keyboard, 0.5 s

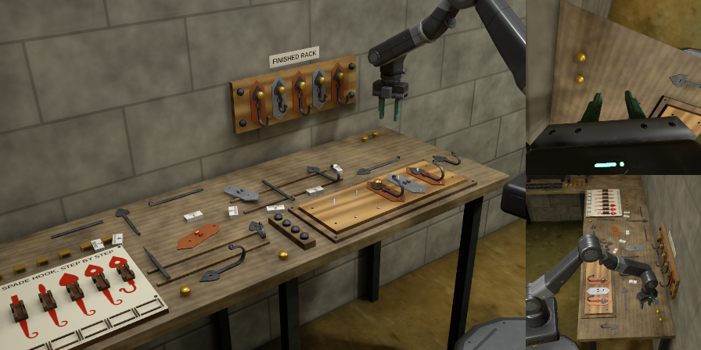R 402 656 1790, 0 100 -1, 83 0 -56, 42. Base. Camera 1572, -2 43 90, 100 5 0

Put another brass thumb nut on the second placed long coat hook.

> a20 f46 w92 e22
